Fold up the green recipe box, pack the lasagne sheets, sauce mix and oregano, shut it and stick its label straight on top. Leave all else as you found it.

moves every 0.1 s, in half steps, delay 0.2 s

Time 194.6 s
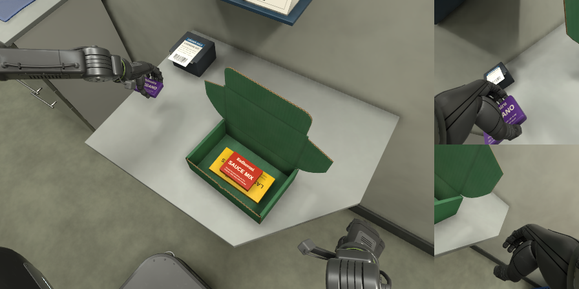C562 R553659269503600504567495574035t512516605i517563605m503563605r490564602l477565591e525628175 L435660380510599494449500414047t513490604i518430605m503431605r490432602l477433591e353588334

hold
hold
hold
L532498468500502500500m501506499l499502501
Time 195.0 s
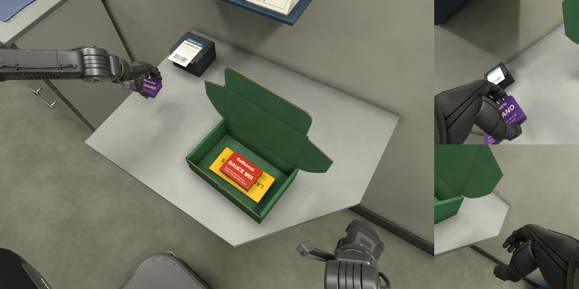C562 R552658268504600505567494574035t512516605i517563605m503563605r490564602l477565591e525627175 L434659379511599494449500414047t513490604i518430605m503431605r490432602l477433591e353588334

L564498435500504500500
L591496408500508500500
L599498402500508500500t500479496e572500519
L599498402500508500500l501501500e580496517
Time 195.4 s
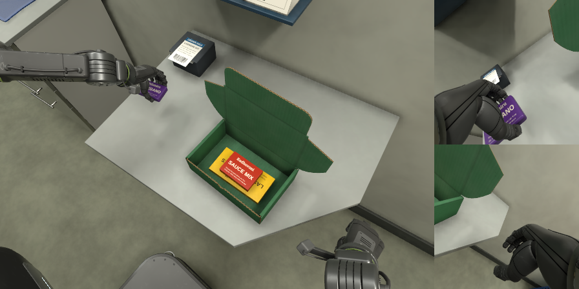C562 R552658268504600504567494574035t512516605i517563605m503563605r490564602l477565591e525627175 L442659372510599494448500415047t513490604i518430605m504431605r490432602l476433592e357588335

L600500404500508500500e589496515
L597500403500508500500e595500512
L598498405500508498500e598504507
L599498402500508498500e601504502
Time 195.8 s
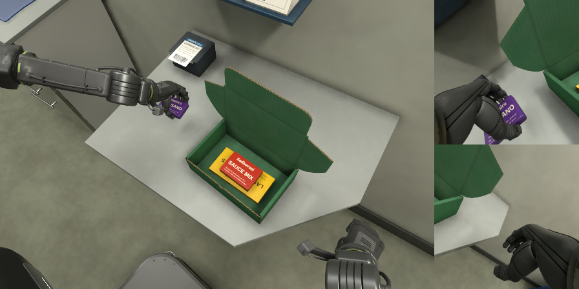C562 R552658268503600504567494574035t512516605i517563605m503563605r490564602l477565591e525627175 L459659356509599494444500417047t513490604i518430605m504431605r490431602l476433592e371588338

L597500403500508498500e608508497
Re500502502 L599498402500508500500e608506491
L597498403500508498500e609510484
L598500405500508498500e613508475
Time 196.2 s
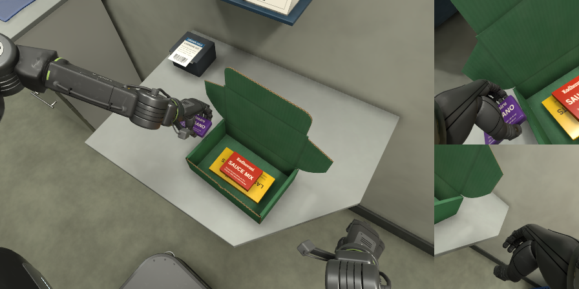C562 R552658268504600505567494574035t512516605i517563605m503563605r490564602l477565591e524626175 L476659340509599493440500420047t513490604i518430605m504431605r490431602l476433592e388588338

L598498405500508498500
L598498405500508500500
L592498408500508500500
L565498433
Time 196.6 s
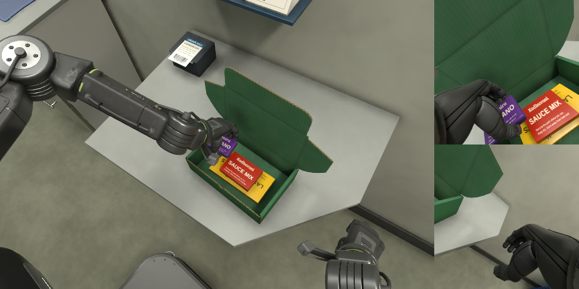C562 R552658268503600504567494574035t512516605i517563605m503563605r490564602l477565591e525627175 L493660324509599492437500422047t513490604i518430605m504431605r490431602l476433592e406590334

hold
hold
hold
L496498501
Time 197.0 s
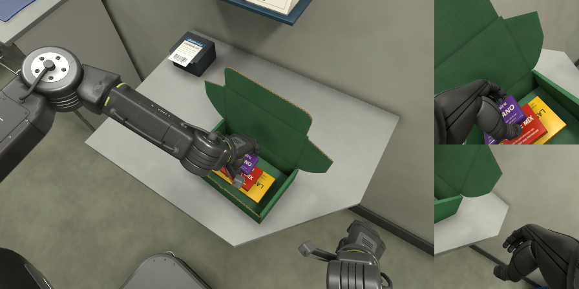C562 R552658268503600505567494574035t512516605i517563605m503563605r490564602l477565591e525627175 L502660316509599492435500424047t513490604i518430605m504431605r490431602l476433592e415591329

hold
hold
L498522500e505510497
L498546500e511524494
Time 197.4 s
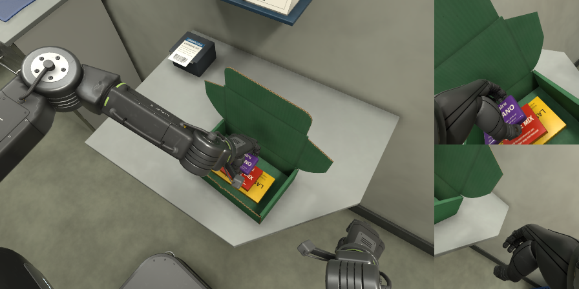C562 R552658268503600505567494574035t512516605i517563605m503563605r490564602l477565591e525627175 L502660316509599492435500424047t513490604i518430605m504431605r490431602l476433592e415591329

L498566500e514538491
L498570500e510540492
L498562498t501479497r499502500
L498548498t500484498i499508500m500505499r500502500l500501500
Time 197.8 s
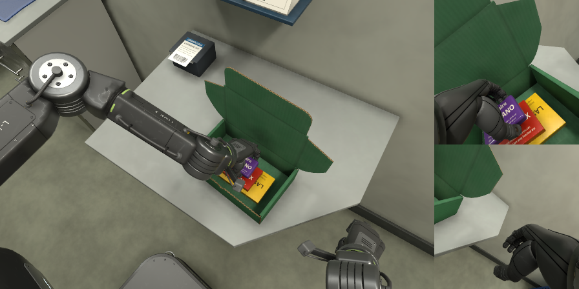C562 R552658268503600505567494574035t512516605i517563605m503563605r490564602l477565591e525627175 L502669316509599492435500424047t513490604i518430605m504431605r490431602l476433592e417596328

Lt500495500i500503500m500502500r500501500l500501500
Lt500501500i500499500m500499500r501500500l500499500
Lt500501500m500498500r500498500l500498500
Lt500501500i500498500m500497500r500497500l500497500
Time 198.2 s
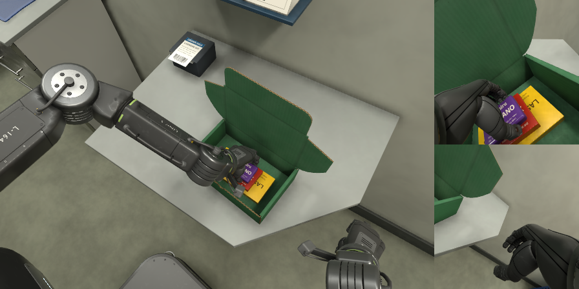C562 R552658268503600505567494574035t512516605i517563605m503563605r490564602l477565591e525628175 L502675316509599492435500424049t514492604i518430605m504431605r490431602l476433592e418600328

Lt500502500i500497500m500497500r500497500l500497500
L498500500t499506500i500494500m500493501r500494500l500493500
Lt499508500i500494500m500489501r500493500l500492498
Lt499506500i500496500m500488501l500493498
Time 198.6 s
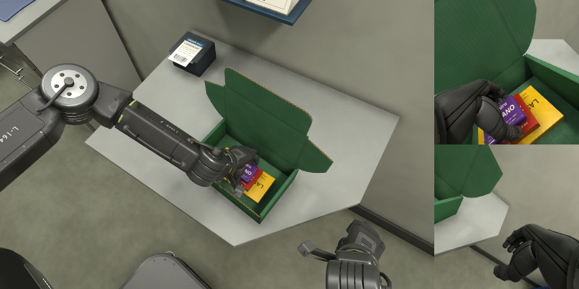C562 R552658268503600505567494574035t512516605i517563605m503563605r490564602l477565591e525628175 L502675316509599492435500424054t514494604i518426605m504428604r490427602l476428592e418600328

Lt500502500m500493500
Lm500501500
Lm500504500
hold
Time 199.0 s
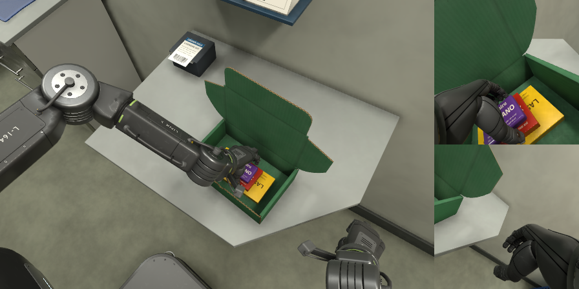C562 R552658268503600505567494574035t512516605i517563605m503563605r490564602l477565591e525628175 L502675316509599492435500424067t513500604i518422605m504418605r490422602l476421590e418600328

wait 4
L496498501
hold
hold
L496500501
hold
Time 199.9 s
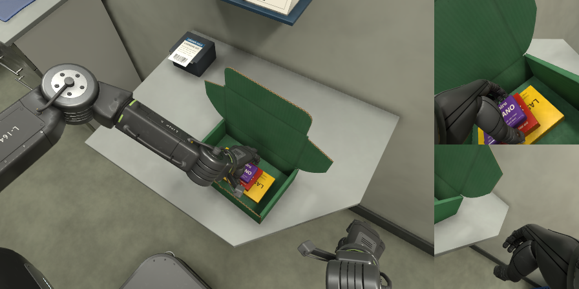C562 R552658268503600505567494574035t512516605i517563605m503563605r490564602l477565591e525628175 L502675316509599492435500424065t513499604i518422605m504422605r490422602l476421590e418600328

hold
R498494498e498496502 L498494500e502496500
R498482498e498484502 L498482500e502484500
R498464498e500466502 L498464500e502468500
R496446499e501454504 L496448499e500454500
R496434499e503444505 L496434499e498442502
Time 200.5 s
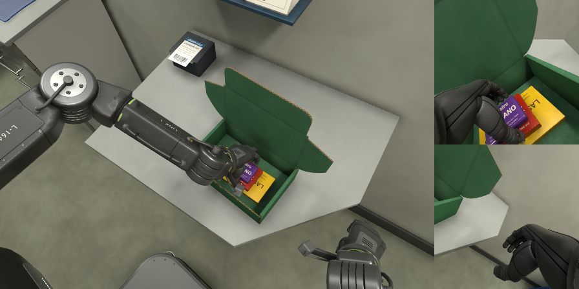C562 R552656268503600505567494574035t512516605i517563605m503563605r490564602l477565591e525625174 L502673316509599492435500424065t513499604i518422605m504422605r490422602l476421590e418598328

R496436501e501446506 L496436499e500442500
R498440500e501446504 L498440500e502444500
R498444500e501448504 L498444500e502448500
R498448498e500450502 L498448500e502450500
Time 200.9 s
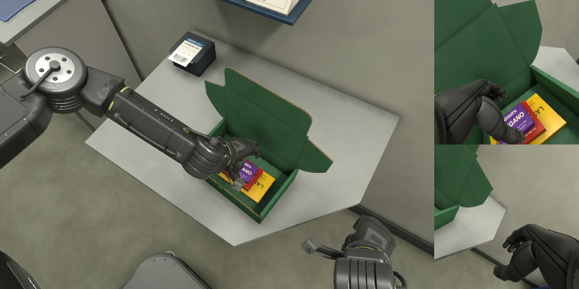C562 R552646268503600505567494574035t512516605i517563605m503563605r490564602l477565591e525616175 L502662316509599492435500424065t513499604i518422605m504422605r490422602l476421590e417588328

R498450498e500452502 L498450498e500452500
R496458499e498456502 L496458499e502456498
R496470501e497466503 L496472499e503468497
R496486501
